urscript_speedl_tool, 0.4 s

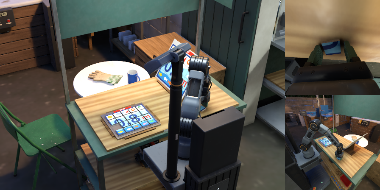R 359 1382 1864, 0 100 -1, 72 0 70, 62. Base. Camera 1419, 0 57 82, 100 1 0

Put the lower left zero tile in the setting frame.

speedl(in_tool([0.000, 0.000, 0.000, 0.00, 0.00, 0.00]), a=5)
rq_move(157)
set_base([0.000, 0.000, 0.000])
